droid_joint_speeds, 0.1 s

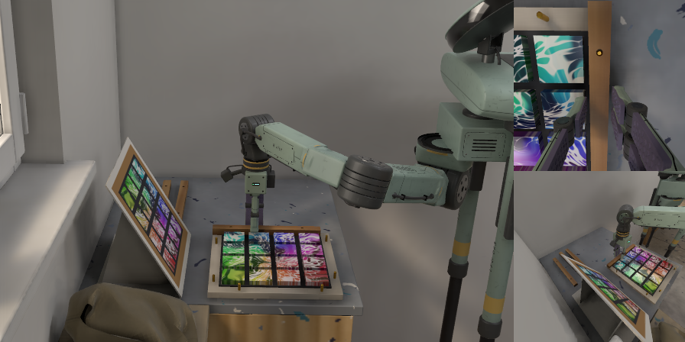R joints -54 107 83 112 72 90 -59, 671 -34 51, 0 0 -100, 1 -100 0, 28. Torso joints 543. Base. Camera 707 1609 847, -2 -93 -37, -100 1 3

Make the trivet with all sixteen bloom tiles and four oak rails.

[0.00, 0.04, -0.06, -0.03, -0.06, 0.05, 0.01, 0.69, 0.000, 0.000, 0.000, 0.00]
